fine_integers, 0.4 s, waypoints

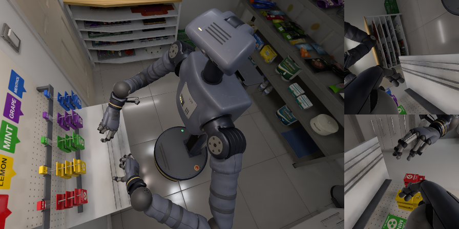R 503 -33 241, 72 -2 -70, 1 100 -1, 72, tips 15 3 124, 24 90 125, 6 90 125, -10 40 66, -21 39 60. L 465 149 201, 72 -38 -58, 58 79 19, 72, tips 15 -3 124, 24 -90 125, 7 -90 125, -10 -41 66, -21 -39 59. Base. Camera 346 311 948, -23 -42 -88, -94 31 9
50259,-3335,24107,120,23410,-183,7173,1453,320,12427,2389,8991,12550,648,8993,12505,-982,3993,6585,-2148,3873,5954,46540,14893,20148,7798,20518,-1436,7175,1545,-302,12430,2374,-8982,12550,668,-8971,12490,-995,-4052,6579,-2125,-3912,5941,0,0,0

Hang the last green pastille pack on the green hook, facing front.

done
